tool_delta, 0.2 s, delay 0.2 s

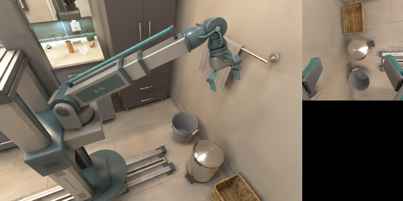R 304 388 500, 38 88 -27, -90 29 -32, 96. Base. Camera 1559, 0 69 73, 100 0 0

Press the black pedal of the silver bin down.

R500500500500500500500 B411501500
